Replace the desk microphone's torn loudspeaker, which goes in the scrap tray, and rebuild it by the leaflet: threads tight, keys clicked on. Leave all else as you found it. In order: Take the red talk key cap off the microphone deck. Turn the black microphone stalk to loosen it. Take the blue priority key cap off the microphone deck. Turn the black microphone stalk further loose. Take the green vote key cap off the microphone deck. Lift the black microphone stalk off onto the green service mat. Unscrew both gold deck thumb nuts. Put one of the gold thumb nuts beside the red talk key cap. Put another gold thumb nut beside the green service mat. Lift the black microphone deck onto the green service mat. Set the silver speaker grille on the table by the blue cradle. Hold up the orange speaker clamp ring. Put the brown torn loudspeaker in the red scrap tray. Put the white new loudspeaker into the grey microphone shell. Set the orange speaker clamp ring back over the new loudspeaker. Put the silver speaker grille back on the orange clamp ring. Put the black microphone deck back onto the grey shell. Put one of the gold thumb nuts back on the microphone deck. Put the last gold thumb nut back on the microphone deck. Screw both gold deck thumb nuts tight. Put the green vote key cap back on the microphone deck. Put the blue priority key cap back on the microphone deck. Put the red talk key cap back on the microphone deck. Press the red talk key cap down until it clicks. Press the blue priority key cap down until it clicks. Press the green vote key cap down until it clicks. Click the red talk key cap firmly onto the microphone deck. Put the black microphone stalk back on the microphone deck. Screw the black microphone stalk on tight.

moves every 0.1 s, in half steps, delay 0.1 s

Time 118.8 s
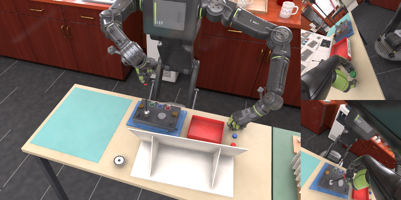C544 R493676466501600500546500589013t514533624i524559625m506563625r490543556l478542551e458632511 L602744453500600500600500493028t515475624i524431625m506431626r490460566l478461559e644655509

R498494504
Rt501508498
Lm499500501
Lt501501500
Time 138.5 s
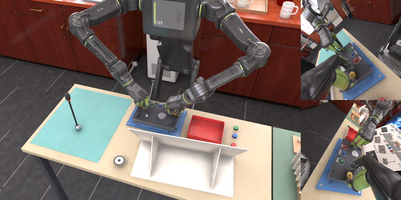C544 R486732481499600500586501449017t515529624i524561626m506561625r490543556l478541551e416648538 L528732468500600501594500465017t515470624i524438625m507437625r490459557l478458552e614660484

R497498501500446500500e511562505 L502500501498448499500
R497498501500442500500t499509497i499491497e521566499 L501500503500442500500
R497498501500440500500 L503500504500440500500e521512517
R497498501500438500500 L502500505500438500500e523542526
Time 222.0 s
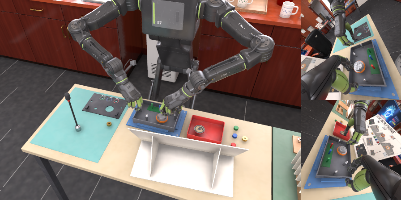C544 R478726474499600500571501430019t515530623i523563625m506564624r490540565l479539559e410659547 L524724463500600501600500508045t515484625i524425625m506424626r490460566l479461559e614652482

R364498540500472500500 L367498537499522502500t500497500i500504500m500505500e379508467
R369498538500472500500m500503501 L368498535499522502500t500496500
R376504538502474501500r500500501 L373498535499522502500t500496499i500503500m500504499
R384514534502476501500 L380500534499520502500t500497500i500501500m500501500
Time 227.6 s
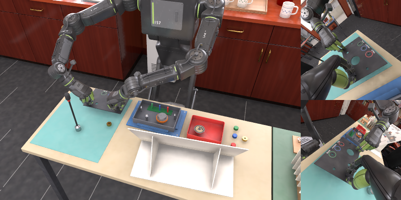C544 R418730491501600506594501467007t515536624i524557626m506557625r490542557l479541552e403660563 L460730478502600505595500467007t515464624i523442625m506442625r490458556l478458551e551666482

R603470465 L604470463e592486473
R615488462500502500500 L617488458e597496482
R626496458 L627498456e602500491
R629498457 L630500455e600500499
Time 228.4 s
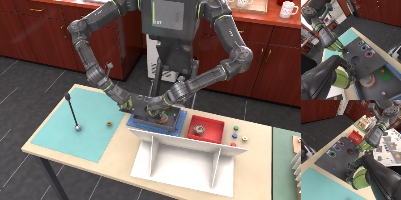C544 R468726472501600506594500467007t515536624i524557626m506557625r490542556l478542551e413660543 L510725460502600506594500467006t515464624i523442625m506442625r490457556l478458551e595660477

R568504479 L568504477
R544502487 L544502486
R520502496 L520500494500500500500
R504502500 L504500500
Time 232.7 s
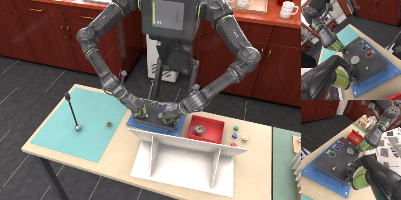C544 R482733467502600506594500466012t515533624i524559626m506560625r490543556l478542551e424665534 L523732455502600507595501467011t515466624i523440626m506439625r490457556l478458551e604664481

Rt500495500i500507500m500506500r500497504l500499503 Lt500506500i501494500m500495500l500501503
Ri500504500r500498507l501498506 Li501497500r500502507l501502506
R501492503l500500503 L499492502r500500504
R501478503r500499503l500500503 L501480503r500500503l500500503
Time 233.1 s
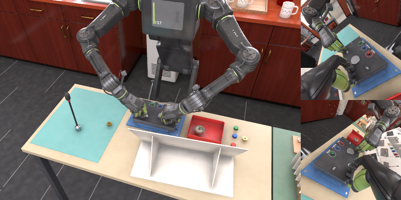C544 R482733467502600507594500466024t515527624i524567626m506566625r490540562l479540556e424665534 L523732455502600507595500467024t515473624i523433626m506434625r490459561l478460556e604664481

R493468501i500499500r500500502l500500502e492478498 L504470502500498500500r500500502l500500502
R484466501497502501500r500500502 L511466501500494500500r500500502l500500502
R463474498497506501500t500497500i500503500m500503500r500500502 L526472497501486498500t500503501i500497500m500496501r500500502e527476504
R436490494497508501500r500500502l500499501 L545484493499472497500r500500502
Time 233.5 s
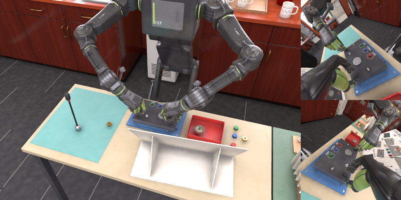C544 R479727467502600505594500465024t515527624i524566626m506566625r490540565l478540558e422662534 L524726455502600507596500471024t515473624i524433626m506434625r490459564l478461559e606661481

R416508491496512503500m500503500 L568494488498458499500m500497500
R403526490496514503500 L587500484498446499500t501501500r500501501
R402536491496514503500l501500501 L604498481499436497500
R409542490495512502500 L616498480499428497500
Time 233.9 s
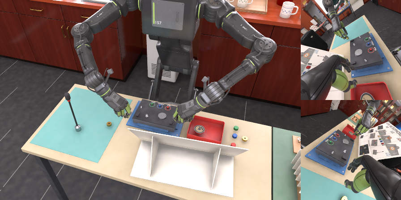C544 R460730465501600503590501457030t515524624i524570626m506570625r490540566l478539559e417662540 L540726451501600507600499505030t515476625i524430626m506430625r490460566l478461559e621657487

R426540494495510502500 L624498477499424497500
R451532497497506501500e504510500 L629498475499420497500e570466566
R472518498499504502500e504504495 L629502475496420498500e554468563
R489506499499502502500e504502495 L627504476496420498500
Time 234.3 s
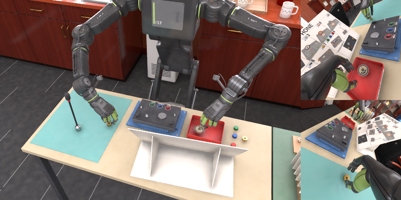C544 R446738463500600501587501451031t515524624i524570626m506570625r490540566l479539560e416666543 L565726446500600507584497553030t515476625i524430626m506430625r490460566l478461559e639650502

L621514478497424496500
L611528480497428496500
L600538481496436498500
L584542482496446498500
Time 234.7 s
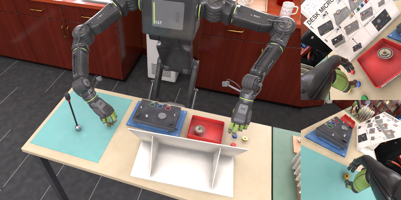C544 R445739463499600501587501451031t515524624i524570626m506570625r490540566l479539560e416666542 L594731440498600503536497593031t515476625i524430626m506430625r490460566l478461559e647646513

L564538486497458496500
L543528494497470496500
L523516498496484498500
L509506500498494499500
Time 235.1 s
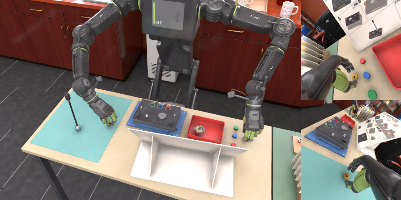C544 R445739463499600501587501451031t515524624i524570626m506570625r490540566l479539560e416666542 L607739437499600501509499600031t515476625i524430626m506430625r490460566l478461559e648648513

hold
hold
R499504502 L498502504
R499510502 L500508504
R499516502 L500514504
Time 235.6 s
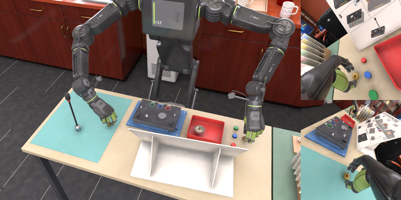C544 R445739463499600501587501451031t515524624i524570626m506570625r490540566l479539560e417666542 L607740437499600501507499600031t515476625i524430626m506430625r490460566l478461559e647649513

R499518502 L498518504
R499516502 L498516504
R498510504t500504500i500494500m500495500 L501508503t500494500i500506500m500505500
R500504504 L499502502
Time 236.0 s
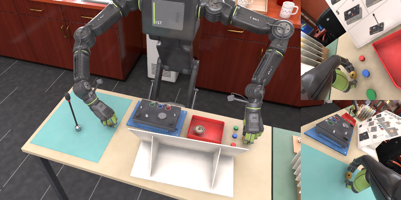C544 R445743463499600501587501451031t515524624i524570626m506570625r490540566l479539560e418669542 L608743437499600501508499600031t515476625i524430626m506430625r490460566l478461559e647650512

R501502503i500494500 L499500502t500494500i500506500m500505500
Rt500503500i500494499m500495500 L499502502t500494500i500506500m500505500
Rt500503500i500494500 Lt500494499i500504499m500505500
Rt500503500i500494500m500495500 Lt500499499i500501499m500505500
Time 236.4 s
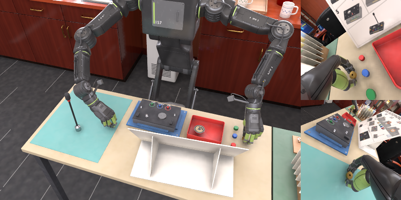C544 R445744463499600500587501451021t515528624i524563626m506565625r490540566l479539560e419669542 L608744437499600501507499600021t515472625i524436626m506435625r490460566l478461559e646650512

Rt500502499i500500499m500499499 Lt500495499i500503499m500501500
Rt500507498i499498498m500498498r500500498l500500498 Lt501490498i499505499m500501499r500500499
R496498503t501512497i499497498m500497498r500500497 L499500502t501486497i499507499m500503498r500500497l501500497
R499494502i499496499m500496498l501500497 L501498503t501484496i499507498m500504498
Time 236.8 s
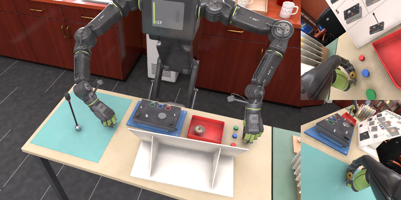C544 R445744463499600501587501451019t515528624i524561625m506563625r490540566l479539560e419669541 L608744437499600501507499600019t515472625i524438625m506438626r490460566l478461559e646650512

R499484502i499495499m499495499r500500497 L501488503m500505498r500500497
R499476502m499494498r500500497l501500497 L499478502i498508498r500500497l501500498
R501472503i499494498 L499470502l501500498
R498474504r500500497l500500498 L498472504r500500497l500500498
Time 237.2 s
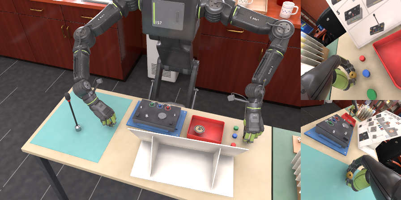C544 R445742463499600501587501451017t515530624i524561625m506563625r491540562l480539556e418668542 L608742437499600501507499600016t514470625i524438626m506438625r490460562l479461556e647649513

R498482504r500500497l500500498 L498482504t503487496r500500497l500500498
hold
Ri499495499r499501497l500501498 Li499508497r500499498l500499498
hold
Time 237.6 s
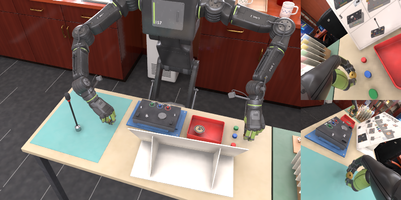C544 R445738463499600501587501451017t515530624i524560625m506563625r491540559l479539553e416667543 L608739437500600501507499600017t515470625i524438626m506438625r490460559l479461553e648648514

R501496503500498500500 L496494503
R506484507500490500500t500510497r500501499l500501499 L488482507500498500500r500499498l500499499
R512470508500480500500 L473468511500496500500
R523456513498462499500 L450452521500494500500
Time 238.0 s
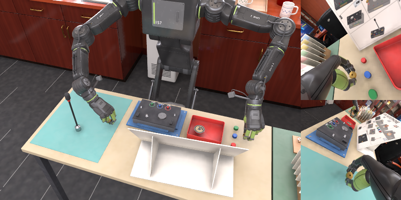C544 R446737463499600501589501454017t515530624i524561625m506563625r490541557l479541552e416666542 L607738438499600501507499600016t515470624i524438626m506438625r490459557l479459552e648648514

R533450518500446500500r500502499l500501499e516478470 L429444528500492500500r499498499l500499499
R544456523500430500500e529478456 L410454537500488500500
R552470527501418498500e545484446 L394470541500488500500
R557484529503410499500 L384484545500486500500
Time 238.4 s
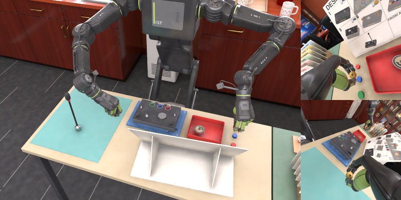C544 R452729466499600500599501483017t515530624i524560625m506563625r490542556l478542551e419662537 L595728442499600501502499600016t515470624i525438626m506438625r490458556l478458551e647647513

R561494531502404501500 L376492547500484500500e439538427
R562498532500398500500 L371498552501484498500e421546418
R562498534500398500500 L372496550501484498500e405552420
R560498533502402501500 L376498552500484500500e393554427
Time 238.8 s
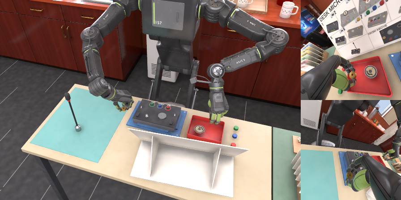C544 R465726472500600500586500550017t515530624i524560625m506563625r490543556l478542551e433661525 L569726452499600501490499600016t515470624i525438626m506438625r490457556l478458551e635656499

R558498532502408501500 L384498549500486500500e386546437
R553498529500416500500 L393498544501488498500e387542449
R545498526500428500500 L407498538501488498500e395536464
R534502521500444500500 L427502532500490500500e417528479
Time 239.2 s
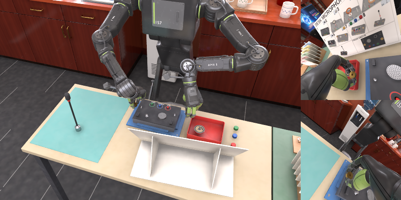C544 R480726478500600500524500597017t515530624i524560625m506563625r490543556l478542551e446659517 L540725463500600501478499598016t515470624i525438626m506438625r490457556l478458551e611666485

R526506515500460500500 L447506524500494500500
R514512509500478500500 L470510512
R505512504502490501500 L487512505t503487497
L496508503
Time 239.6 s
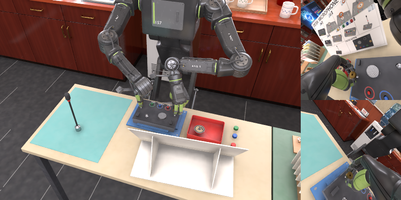C544 R485727481500600500493500600017t515530624i524560625m506563625r490543556l478542551e452659515 L529727468500600501473499596016t515470624i525438626m506438625r490457556l478458551e597671482

R500500504
hold
hold
hold
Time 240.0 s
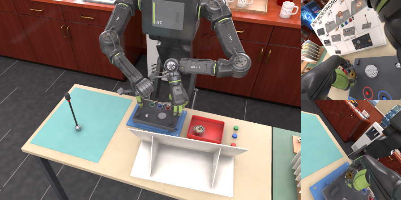C544 R486729481500600501490499600017t515530624i524560625m506563625r490543556l478542551e453660515 L528728468500600501473499596016t515470625i525438626m506438625r490457556l478458551e597672482

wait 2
R499502502 L501500503
R498504504 L500504504
R498506504498500499500 L500504504
R498504504 L499504502
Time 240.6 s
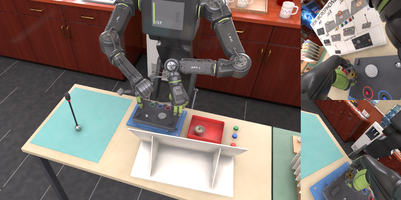C544 R486729481500600501490499600017t515530624i524560625m506563625r490543556l478542551e453660515 L528729468500600501473499596016t515470625i525438626m506438625r490457556l478458551e597672482

R499504502 L499504502
R499504502 L499504502
L499502502
R499500502
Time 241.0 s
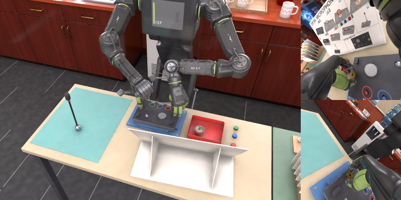C544 R485731481500600500490500600017t515530624i524560625m506563625r490543556l478542551e453661515 L528730468500600501473499596016t515470625i525438626m506438625r490457556l478458551e597673483

hold
hold
R498502504 L498502504
R498506504500508500500 L499506502500506500500
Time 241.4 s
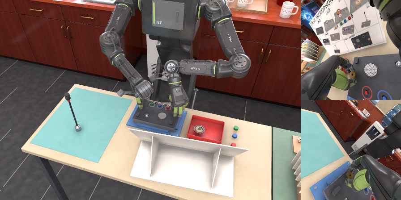C544 R486731481500600500490500600017t515530624i524561625m506563625r490543556l478542551e454661515 L528731468500600501473499596016t515470625i525438626m506438625r490457556l478458551e597673483

R498504504500546500500 L499504502500544500500
R498500504499586502500e456514519 L499500502500584500500e571456505
R500500504500606500500 L499500502500606500500
R500500504498612499500e417518545 L499500502500614500500e585440516
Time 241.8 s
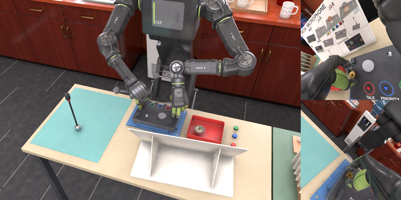C544 R485732482499600500524500597017t514530624i524560625m506563625r490543556l478542551e449663518 L528732468500600501505499600016t516470625i524438626m506438625r490457556l478458551e605669483

R498500504498610499500 L499500502500610500500
R498500504500602500500 L501500503502602501500
R498500504501584498500e436508551 L501500503501584503500e519446498
R498498504499560497500 L499500502501560503500
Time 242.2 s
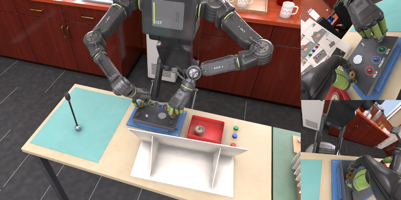C544 R486732482499600501587501549016t514530624i524560625m506563625r490543556l478542551e431667529 L528732468501600501577498564016t516470625i524438626m506438625r490457556l478458551e619656486

R498498504498544499500 L499500502502544501500
R500500504498540499500 L501500503500540500500
R501500503498540499500t503509498i499494498 L500500504500540500500
R501498503500540500500 L500500504501540498500
